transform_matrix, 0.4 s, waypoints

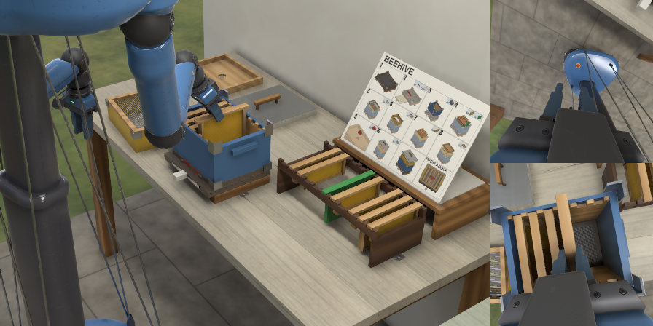R 546 9 231, 45 -13 -88, -27 -96 1, 19. L 216 227 237, 0 1 -100, 0 -100 -1, 32. Base. Camera -972 -1356 1381, 65 53 -54, 64 -77 1
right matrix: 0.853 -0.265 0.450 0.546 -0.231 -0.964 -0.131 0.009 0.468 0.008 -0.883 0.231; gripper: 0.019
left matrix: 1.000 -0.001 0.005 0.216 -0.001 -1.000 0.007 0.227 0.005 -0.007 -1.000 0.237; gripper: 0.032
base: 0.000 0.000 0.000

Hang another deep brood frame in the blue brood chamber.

right matrix: 0.853 -0.264 0.451 0.545 -0.231 -0.965 -0.128 0.009 0.469 0.005 -0.883 0.191; gripper: 0.000
left matrix: 1.000 -0.001 0.004 0.216 -0.001 -1.000 0.007 0.227 0.004 -0.007 -1.000 0.237
